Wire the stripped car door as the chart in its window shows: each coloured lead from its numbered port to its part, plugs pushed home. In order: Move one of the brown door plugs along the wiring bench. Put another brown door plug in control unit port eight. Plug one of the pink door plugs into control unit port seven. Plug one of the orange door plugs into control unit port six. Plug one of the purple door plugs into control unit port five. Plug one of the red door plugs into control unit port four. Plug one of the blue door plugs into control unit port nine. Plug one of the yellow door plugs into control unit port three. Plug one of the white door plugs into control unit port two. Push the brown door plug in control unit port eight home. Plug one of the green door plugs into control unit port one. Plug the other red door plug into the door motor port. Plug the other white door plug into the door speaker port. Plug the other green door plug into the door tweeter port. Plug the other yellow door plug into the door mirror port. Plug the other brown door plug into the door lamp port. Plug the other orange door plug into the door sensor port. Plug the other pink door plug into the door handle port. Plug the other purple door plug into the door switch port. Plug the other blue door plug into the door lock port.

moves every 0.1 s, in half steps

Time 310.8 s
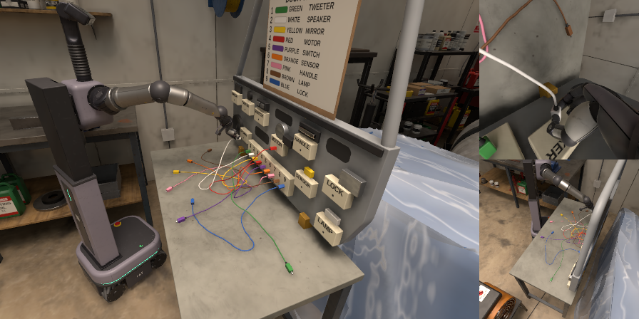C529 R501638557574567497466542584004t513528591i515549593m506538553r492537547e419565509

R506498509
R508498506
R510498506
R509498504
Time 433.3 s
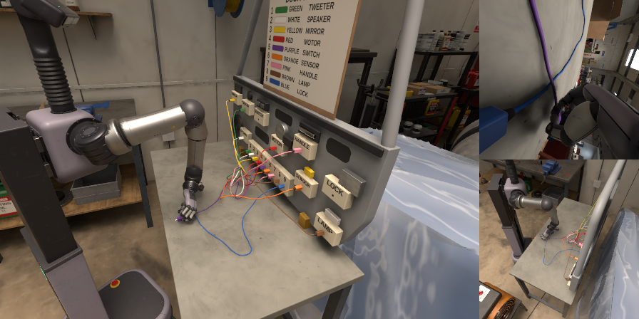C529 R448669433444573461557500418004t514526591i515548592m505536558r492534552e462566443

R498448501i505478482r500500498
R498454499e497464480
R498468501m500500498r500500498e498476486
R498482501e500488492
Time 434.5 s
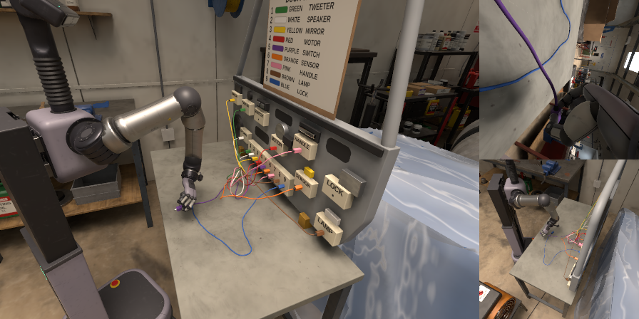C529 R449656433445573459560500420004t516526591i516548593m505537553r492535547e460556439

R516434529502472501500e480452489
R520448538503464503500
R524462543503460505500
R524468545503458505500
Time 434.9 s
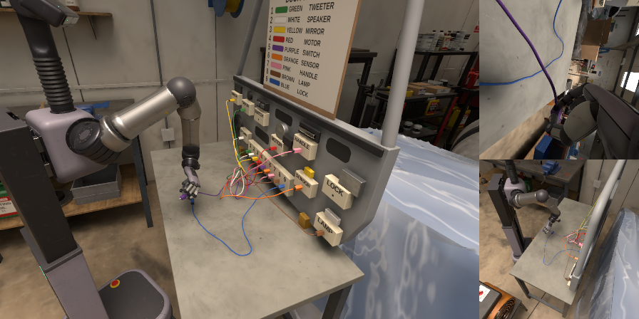C529 R453647439453573450575503434004t516526591i516548593m505537553r492536547e457549439

R526470545503458505500
R524470545503456505500
R524470545503456505500e485482506
R524470545503456505500
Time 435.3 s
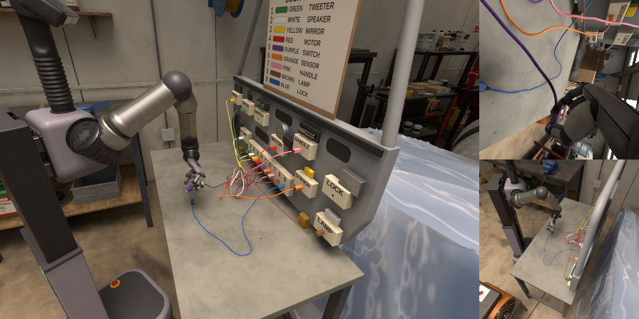C529 R458642446465573441589507455004t516526591i516548593m505537553r492536547e453545441

R524470543503458505500
R524470543502458506500
R524470543502458506500
R524470543502456506500e489484497
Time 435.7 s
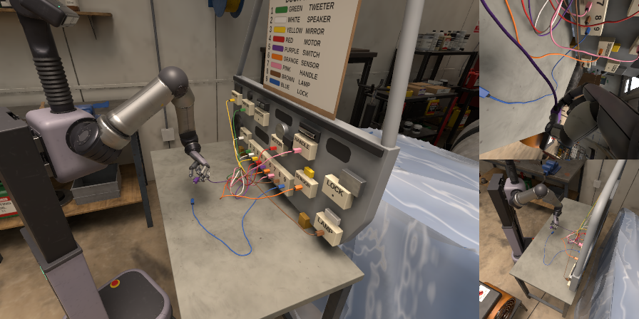C529 R463637453477573435597510478004t516526591i516548593m505537553r492536547e451542441

R524470543502456506500e490484494
R524470543502456506500e492486492
R524470543502458506500e492484492
R524470543499458504500e492486492
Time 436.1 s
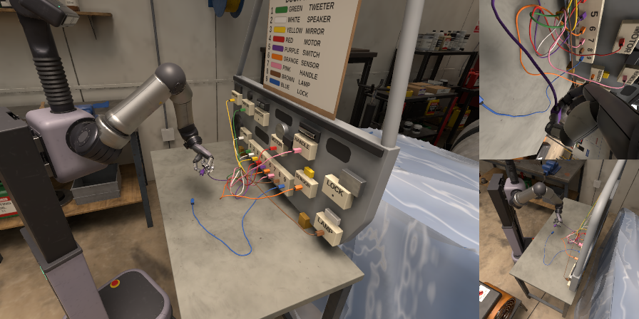C529 R467633460491572432599514503004t516526591i516548593m505537553r492536547e449539440

R524470543499458504500
R523470541499456504500
R523470541500456506500
R523468541500456506500
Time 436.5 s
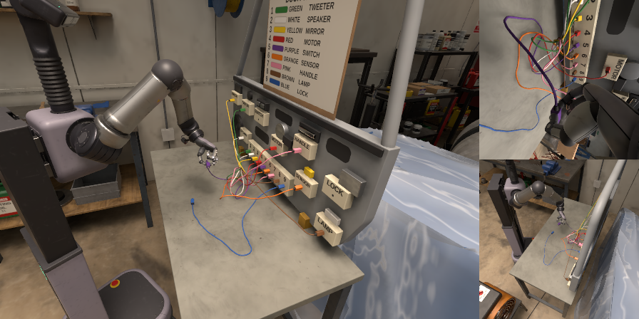C529 R472628467506572431595518527004t516526591i516548593m505537553r492536547e448537439

R524468543498456507500
R526468545497454505500e501492481
R527468547497452505500e505494478
R527468547497452505500e506496478
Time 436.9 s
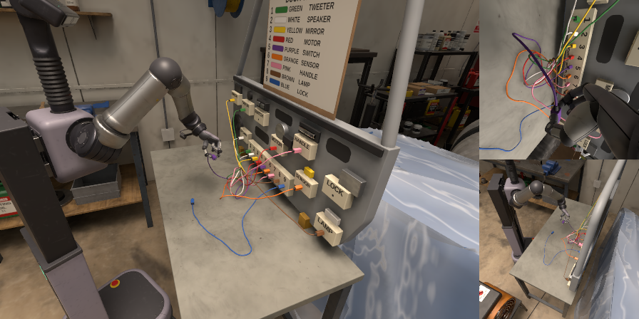C529 R478623475522571434583521551004t516526591i516548593m505537553r492536547e448535436

R526466545497454505500
R526468543495456505500
R523468541495456505500
R525470541495456503500
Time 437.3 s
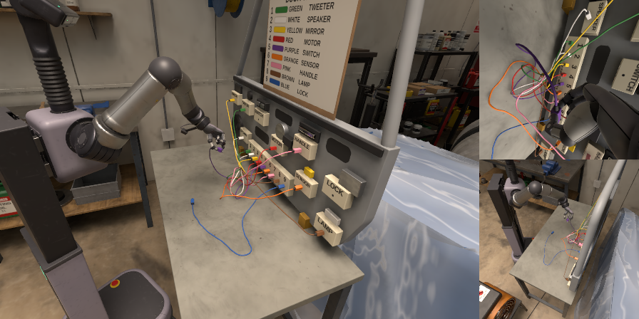C529 R483618482536571439567526570004t516526591i516548593m505537553r492536547e448535432

R523470539497456503500
R525470539497456503500
R523470539495458503500e513508480
R525470541494458502500
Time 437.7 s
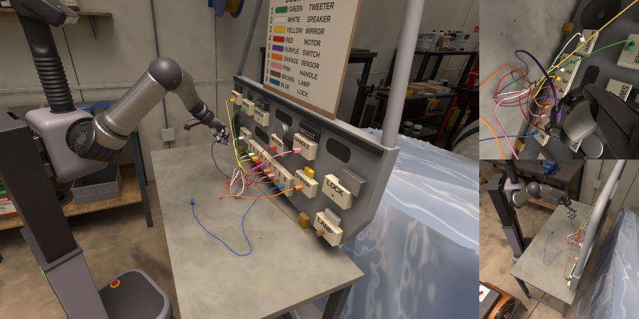C529 R488613489549570448547529583004t516526591i516548593m505537553r492536547e449534429

R525470541494458502500
R525470539494456502500
R523470539494456502500
R523470539494456502500
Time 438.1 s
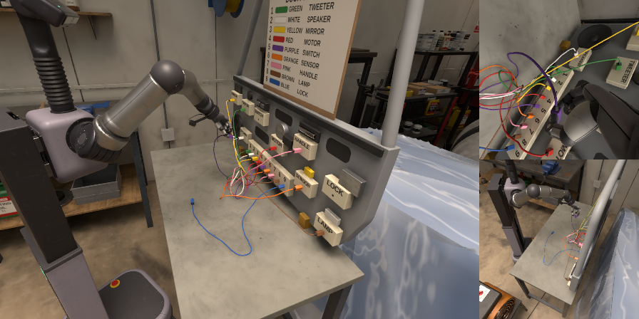C529 R493608496560569459524533591004t516526591i516548593m505537553r492536547e451536427

R525470539494458502500
R527470538494458500500
R527470538494456500500
R525468539494456500500
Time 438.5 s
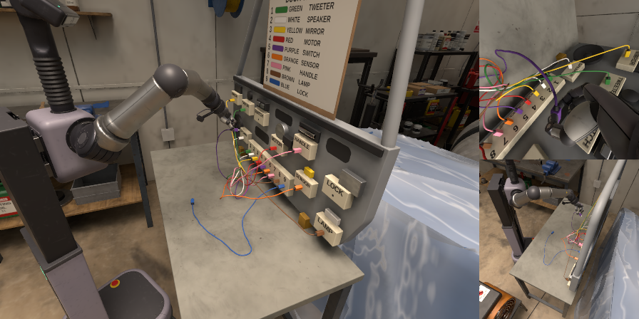C529 R498603503568568473501536593004t516526591i516548593m505537553r492536547e453538426

R525470539494456500500
R527468538496458499500
R527470540495456497500
R529472540495458497500
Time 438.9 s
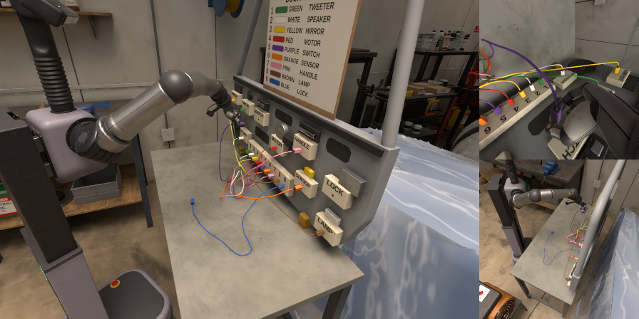C529 R503598510573567488478539589004t516526591i516548593m505537553r492536547e456542426

R537480538495462497500
R543486536495470497500
R550498532498480499500
R551506530
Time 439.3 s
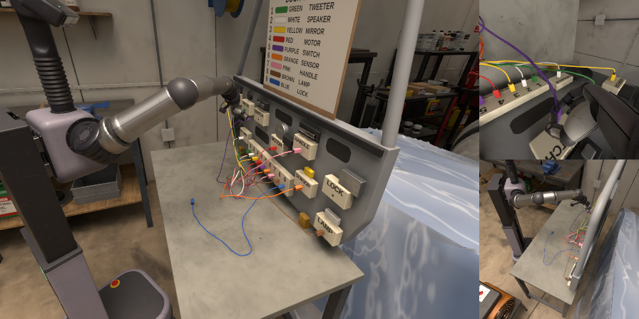C529 R510597517575567499464542584004t516527591i516548593m505537553r492536547e459548430

R545510523
R533508516
R517504508499500498500
hold
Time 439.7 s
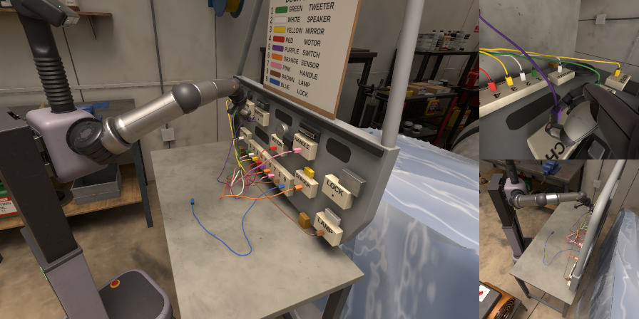C529 R516598519575567499464542583004t516527591i516548593m505537553r492536547e460552436

hold
Rt501522485r500501500
hold
hold
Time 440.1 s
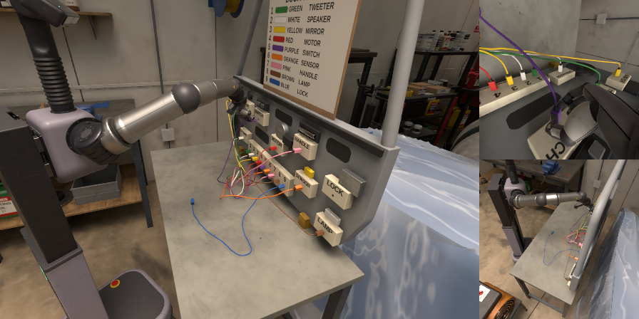C529 R516598519575566499464542583004t515527591i516548593m505537553r492536546e460553436

R501494502501498502500
R503494505
R505494505499498502500
R506496507
